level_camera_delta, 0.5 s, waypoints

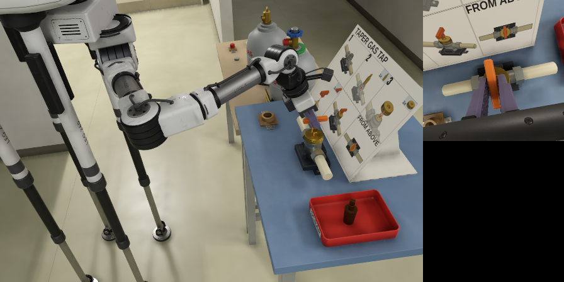R 223 643 815, 43 90 3, 9 -1 -100, 16. Base. Camera 784, -6 64 76, 100 10 0

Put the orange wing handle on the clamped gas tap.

R499511500500499500484
